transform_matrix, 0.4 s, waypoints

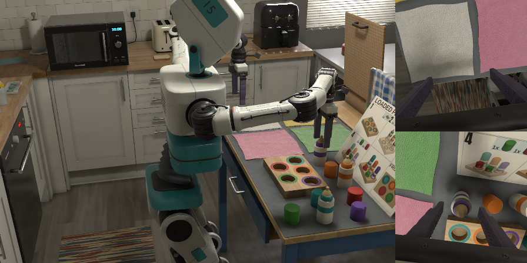R 538 -62 969, 0 0 -100, 1 -100 0, 78. L 310 349 1020, 0 0 -100, 0 -100 0, 128. Base. Camera -201 -1597 1776, 14 90 -42, 98 -17 -3
right matrix: 1.000 0.008 0.000 0.538 0.008 -1.000 -0.001 -0.062 0.000 0.001 -1.000 0.969; gripper: 0.078
left matrix: 1.000 0.000 0.001 0.310 0.000 -1.000 0.000 0.349 0.001 0.000 -1.000 1.020; gripper: 0.128
base: 0.000 0.000 0.000

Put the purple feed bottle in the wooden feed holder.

right matrix: 1.000 0.008 0.001 0.538 0.008 -1.000 0.001 -0.062 0.001 -0.001 -1.000 0.916
left matrix: 1.000 0.000 0.000 0.310 0.000 -1.000 0.000 0.349 0.000 0.000 -1.000 1.020
